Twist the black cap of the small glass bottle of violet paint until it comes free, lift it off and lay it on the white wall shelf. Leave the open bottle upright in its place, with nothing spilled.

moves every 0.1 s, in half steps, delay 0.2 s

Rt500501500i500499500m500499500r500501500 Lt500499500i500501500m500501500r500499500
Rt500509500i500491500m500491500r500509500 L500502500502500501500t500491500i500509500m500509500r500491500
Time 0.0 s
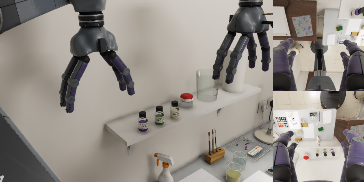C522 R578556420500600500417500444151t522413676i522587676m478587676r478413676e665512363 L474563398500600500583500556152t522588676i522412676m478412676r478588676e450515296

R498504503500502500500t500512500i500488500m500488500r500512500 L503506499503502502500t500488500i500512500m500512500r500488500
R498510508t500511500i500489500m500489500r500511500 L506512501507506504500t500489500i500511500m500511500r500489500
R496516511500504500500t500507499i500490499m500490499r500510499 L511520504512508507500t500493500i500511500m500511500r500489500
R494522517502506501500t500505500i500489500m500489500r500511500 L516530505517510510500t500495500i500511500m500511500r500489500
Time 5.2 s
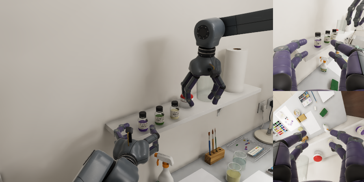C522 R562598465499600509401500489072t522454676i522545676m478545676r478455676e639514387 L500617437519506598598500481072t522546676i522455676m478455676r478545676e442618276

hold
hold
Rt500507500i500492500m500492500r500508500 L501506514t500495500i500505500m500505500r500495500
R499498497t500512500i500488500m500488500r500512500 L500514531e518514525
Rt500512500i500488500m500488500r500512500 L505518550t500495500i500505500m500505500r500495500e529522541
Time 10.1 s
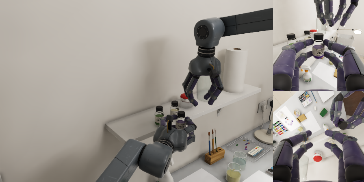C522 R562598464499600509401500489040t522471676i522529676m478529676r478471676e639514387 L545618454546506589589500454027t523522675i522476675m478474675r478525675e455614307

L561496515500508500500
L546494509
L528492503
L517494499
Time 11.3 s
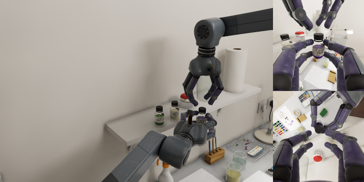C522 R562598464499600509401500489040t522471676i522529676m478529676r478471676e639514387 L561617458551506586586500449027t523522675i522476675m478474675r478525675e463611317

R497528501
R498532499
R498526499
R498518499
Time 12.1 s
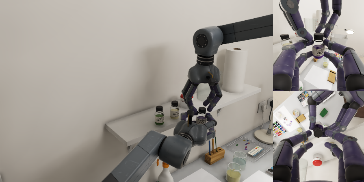C522 R561605464499600509401500489040t522471676i522529676m478529676r478471676e639516389 L561617458551506586586500449027t523522675i522476675m478474675r478525675e463611317

Rt500504500i500496500m500496500r500504500 Li501544477m501545477r501455476
Rt500505500
Rt500505500i500496500m500496500r500504500
Rt500505500i500496500m500496500r500504500
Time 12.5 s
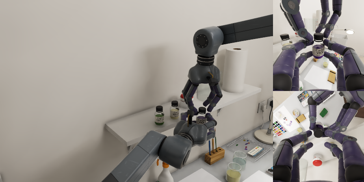C522 R561605464499600509401500489034t522474676i522527676m478527676r478473676e639516389 L561617458551506586586500449027t523522675i522476675m478474675r478525675e463611317

Rt500505500i500496500m500496500r500504500
Rt500505500i500496500m500496500r500504500
Rt500499500i500496500m500496500r500504500
Rt500499500i500501500m500496500r500504500
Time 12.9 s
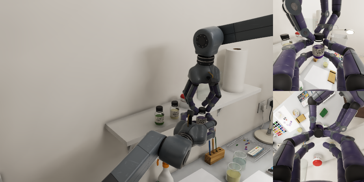C522 R561605464499600509401500489025t522479676i522523676m478522676r478478676e639516389 L561617458551506586586500449027t523522675i522476675m478474675r478525675e463611317

Rm500496500r500504500
Ri500501500m500496500r500504500
Rm500496500r500504500
Rm500496500r500504500
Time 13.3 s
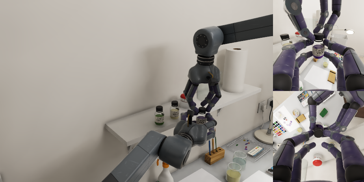C522 R561605464499600509401500489027t522477676i522524676m478518676r478483676e639516389 L561617458551506586586500449027t523522675i522476675m478474675r478525675e463611317

Rm500496500r500504500
Rm500496500r500504500
Rm500496500r500504500
Rm500495500r500505500
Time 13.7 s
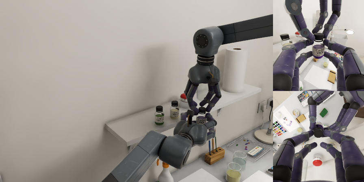C522 R561605464499600509401500489027t522477676i522524676m478513676r478487676e639516389 L561617458551506586586500449027t523522675i522476675m478474675r478525675e463611317

Rm500495500r500505500
Rm500495500r500505500 Li501543478m501545477r501455476
Rt500513495i500482494m500485492r500515492
Rt500525489i500465484m500469481r500531481
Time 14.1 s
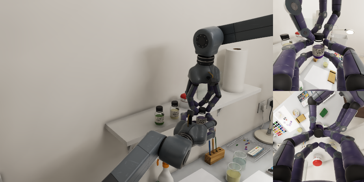C522 R561605464499600509401500489027t522477676i522524676m478508676r478492676e639516389 L561617458551506586586500449027t523522675i522476675m478474675r478525675e463611317

Rt500534483i500455474m500458469r500542469
Rt500532484m500459471r500541471
Ri500456475
hold
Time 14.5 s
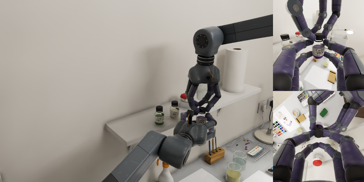C522 R561605464499600509401500490020t522481675i522520675m478506674r478494674e639516389 L561617458551506586586500449027t523522675i522476675m478474675r478525675e463612316

R498498499
R498498499500492500500 Li501543478m501545477r501455476
R497498498500484500500 Li501544478m501545477r501455476
R494498499500476500500 Li501543478m501545477r501455476
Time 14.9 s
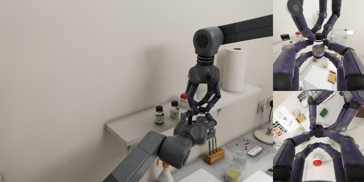C522 R561605464499600509401500487020t523481675i522520675m478506674r478494674e639516389 L561617458551506586586500449027t523522675i522476675m478474675r478525675e463612316

R494498499500470500500 Li501543478m501545477r501455476
R495498497500468500500 Li501543478m501545477r501455476
R495500497500468500500 Li501543478m501545477r501455476
R495500497500470500500 Li501543478m501545477r501455476
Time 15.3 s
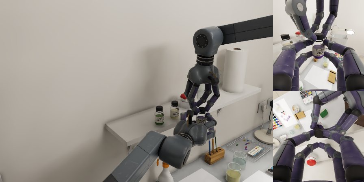C522 R560605464497600509405500468020t523481675i522520675m478506674r478494674e640517389 L561617458551506586586500449027t523522675i522476675m478474675r478525675e463612316

R495498497500472500500 Li501543478m501545477r501455475
R495498497500472500500 Li501543478m501545477r501455475
R496498495500474500500 Li501543478m501544477r501455475
R496498495498476499500e507514504 Li501543478m501544477r501455475
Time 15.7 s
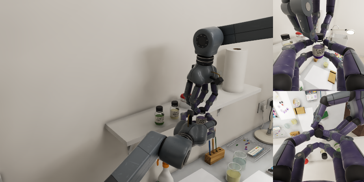C522 R559605464495600508414500448020t524481675i522520675m478506674r478494674e641519390 L561617458550506586586500449027t523523675i522477675m478474675r478525675e464613316

R496498495498476499500 Li501542479m501544478r501455475
R498498496500474500500 Li501542479m501543478r501454475
R497498498500474500500i501456475 Li501542479m501544478r501454475
R497498498500476500500t498530484i501457475 L505498496500504500500i501543478m501544478r501454474
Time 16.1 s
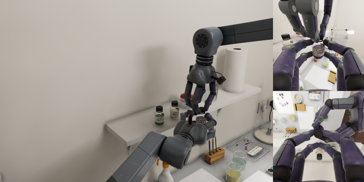C522 R558605463495600507424500434019t524482675i522520675m478506674r478494674e642521391 L561617458550506586586500450027t523522675i522477674m478475674r478525675e464614316

R495498497500476500500i502457475 Li501543478m501544478r501454474
R495496497499472502500i502457475 Li501543478m501544478r501454474
R495498497499472502500i502457475 L505500496i502543479m502544479r501454475
R496496500502484501500i502459476 Li502544478m502544478r501454475
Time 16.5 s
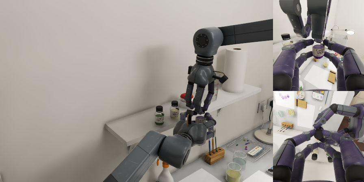C522 R558605462494600505438500422016t523483674i522518674m478506674r478494674e643522391 L560617458551506586586499449027t523522675i522476675m478474675r478525675e463612316

R495496501502494501500i502459476 Lt499471486i502544478m502544478r502455475
Ri502459476 Li502544478m502545478r502455475
Ri502459476 Li502544478m502545478r502455475
Rt499522490i502468484m500468481r500532481 Li502544478m502545478r502455475
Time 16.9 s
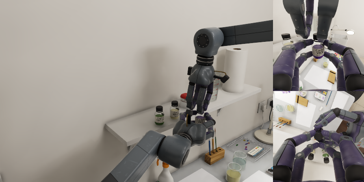C522 R558605462493600504444500417015t523483674i522517674m478506674r478494674e643523391 L560617458551506586586499449027t523521675i522476675m478474675r478525675e463612317

Rt499508497i501488496m500488495r500512495 Li502544478m502545478r502454475
Rt500499500i500501500m500501500r500499500 Li502544477m502545477r502454474
Rt500498500i500502500m500502500r500498500 Li502544477m502545477r502455474
Rt500498499i500502499m500503499r500497499 Li502544477m502545477r502455474
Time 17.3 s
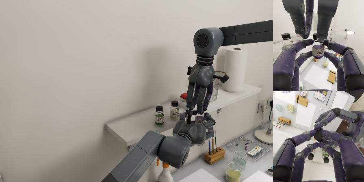C522 R558605462493600505444500417019t524482675i522519675m478507675r478493675e643523391 L561617458551506586586499449027t523522675i522476675m478474675r478525675e463611317

Rt499497499i500503499m500503499r500497499 Li502544478m502545478r502455475
Rt499489500i500511500m500519500r500481500 Li502544478m502545478r502455475
Rt498486501i500513501m500519501r500481501 Li502544478m502545477r502455475
Rt499491501i500508501 Li502544478m502545477r502455475
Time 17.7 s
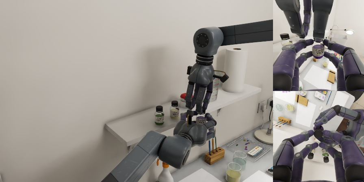C522 R557605462493600505444500417031t523475674i522525675m478514674r478486674e643523391 L561617458552506585586500448027t523522675i522476675m478474675r478525675e463611317

Rt499500501i500500501 L498498499i502544478m502545477r502455475
Rt500504501 Li502544478m502545477r502455475
Rt500504500i500497500 Li502544478m502545477r502455475
R501498498500506500500t500502500 Li502544478m502545477r502455475
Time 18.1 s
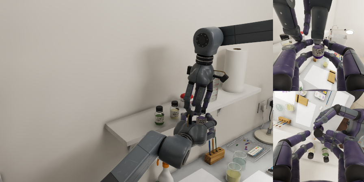C522 R557605462493600505444500417043t522469676i522531676m478529675r478471675e643523391 L561617458552506585586500448027t523522675i522476675m478474675r478525675e462611317

R505484503500530500500m500501501 Li502544478m502545477r502455475
R508472507500558500500r500499500 Li502544478m502545477r502455475
R510478506500576500500 Li502544478m502545477r502455475
R511492504500582500500e489478491 Li502544478m502545477r502455475
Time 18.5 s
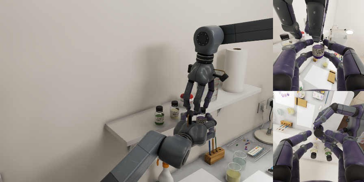C522 R558602463494600506427500432040t522470676i522530676m478530676r478471675e642520390 L561617458552506585586500448027t523522675i522476675m478474675r478525675e462611317

R511498504500580500500e488482493 Li502544478m502545477r502455475
R511500504500570500500e488482493 Li502544478m502545477r502455475
R508500502500542500500e491488495 Li502544478m502545477r502455475
Re496496500 Li502544478m502545477r502455475
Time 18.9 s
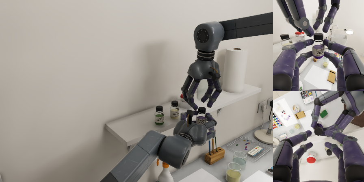C522 R561601464498600509401499484040t522470676i522530676m478530676r478470675e640516388 L561617458552506585586500448027t523522675i522476675m478474675r478525675e462611317

Li502544478m502545477r502455475
Li502544478m502545478r502455475
Li502544478m502545478r502455475
Li502544478m502545477r502455475
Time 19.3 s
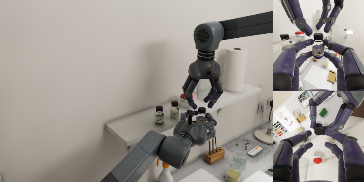C522 R561601464499600509400499490040t522470676i522530676m478530676r478470675e639515388 L561617458552506585586500448027t523522675i522476675m478474675r478525675e462611317

Li502544478m502545477r502455475
Li502544478m502545478r502455475
Li502544478m502545478r502455475
R500506500 Li502544478m502545478r502455475
R498514499 Li502544478m502545477r502455475
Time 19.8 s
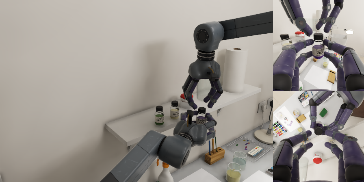C522 R561601464499600509401500490040t522470676i522530676m478530676r478470675e639515388 L561617458552506585586500448027t523522675i522476675m478474675r478525675e462611317

R498518499 Li502544478m502545477r502455475
R499516502 Li502544478m502545478r502455475
R500510500 Li502544478m502545478r502455475
R500504500 Li502544478m502545478r502455475
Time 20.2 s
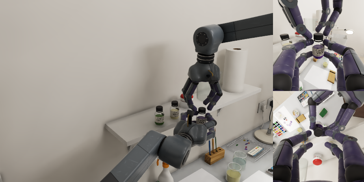C522 R561604464499600509401500490040t522470676i522530676m478530676r478470675e639516389 L561617458552506585586500448027t523522675i522476675m478474675r478525675e462611317

Li502544478m502545478r502455475
Rt500504500i500496500m500495499r500503500 Li502544478m502545478r502455475
Rt500505500i500495500m500494499r500504500 Li502544478m502545478r502455475
Rt500505500m500494500 Li502544478m502545478r502455475
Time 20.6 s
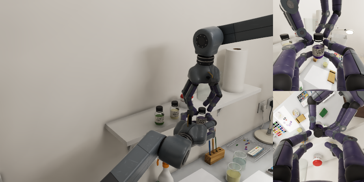C522 R561605465499600509401499490038t522471676i522529676m478529676r478471675e639516389 L561617458552506585586500448027t523522675i522476675m478474675r478525675e462611317

Rt500505500i500495500m500496500r500504500 Li502544478m502545478r502455475
Rt500505500i500495500m500496500r500504500 Li502544478m502545478r502455475
Rt500505500i500495500m500495500r500504500 Li502544478m502545477r502455475
Rt500499500i500495500m500495500r500504500 Lt498470486i502544478m502545477r502455475
